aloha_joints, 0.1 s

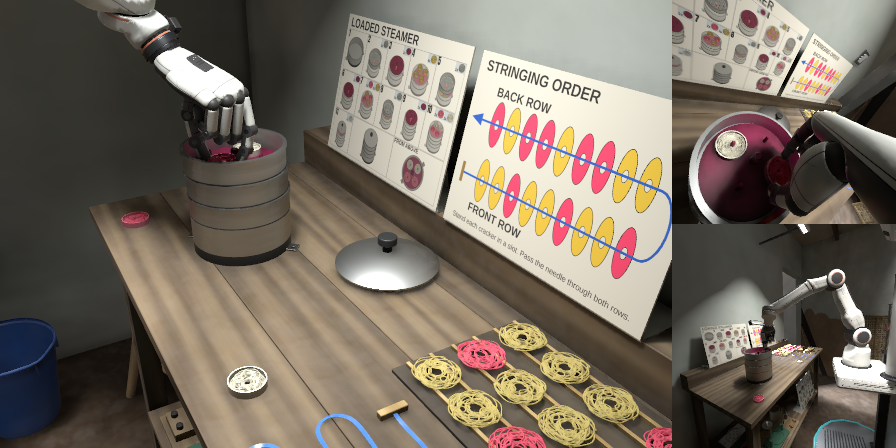R joints -17 19 101 -62 67 79, 658 51 206, 0 0 -100, 53 -85 0, 30, tips 21 32 176, 22 102 178, 9 64 89, -14 60 80, -31 59 73. Torso joints 527. Base. Camera 97 -898 613, 59 67 -45, 75 -66 -1
[-0.290, 0.337, 1.755, -1.079, 1.175, 1.385, 0.22, 0.021, 0.032, 0.176, 0.022, 0.102, 0.178, 0.009, 0.064, 0.089, -0.014, 0.060, 0.080, -0.031, 0.059, 0.073, 0.527, 0.000, 0.000, 0.000]

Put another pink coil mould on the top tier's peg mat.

[-0.290, 0.341, 1.760, -1.081, 1.166, 1.397, 0.11, 0.022, 0.045, 0.174, 0.022, 0.090, 0.176, 0.009, 0.064, 0.089, -0.014, 0.060, 0.079, -0.030, 0.059, 0.073, 0.527, 0.000, 0.000, 0.000]
